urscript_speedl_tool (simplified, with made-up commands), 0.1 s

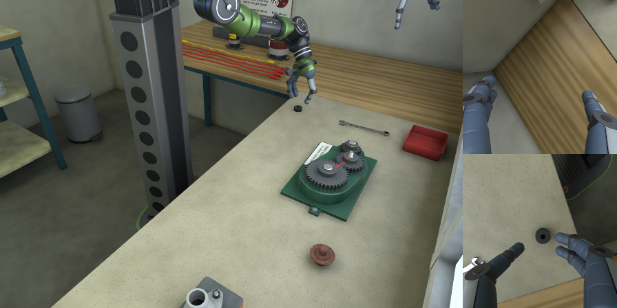R 258 568 1115, 0 100 -1, -60 1 80, 47, tips 0 -33 145, 12 31 147, -12 31 146. L 671 316 1265, 41 91 -1, -89 39 -24, 126, tips 0 75 145, 12 -74 147, -12 -74 147. Base. Camera 629, 0 60 80, 100 0 0

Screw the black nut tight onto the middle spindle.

right: speedl(in_tool([0.003, 0.000, 0.006, -0.02, 0.00, -0.03]), a=5)
right: rq_move(159)
right: set_thumb([0.000, 0.000, 0.000])
right: set_index([0.000, 0.000, 0.000])
right: set_middle([0.000, 0.000, 0.000])
left: speedl(in_tool([0.000, 0.000, 0.000, 0.00, 0.00, 0.00]), a=5)
left: rq_move(0)
left: set_thumb([0.000, 0.000, 0.000])
left: set_index([0.000, 0.000, 0.000])
left: set_middle([0.000, 0.000, 0.000])
set_base([0.000, 0.000, 0.00])
